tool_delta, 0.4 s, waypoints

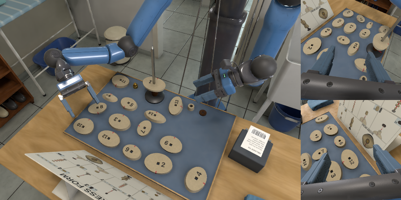R -283 632 480, 50 54 -67, -80 0 -60, 93. L 148 587 506, -84 53 5, 8 3 100, 68. Base. Camera 821, -4 78 63, 100 5 0

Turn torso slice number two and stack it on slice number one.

R499500499500500500500 L481452542498487547523 B500500500
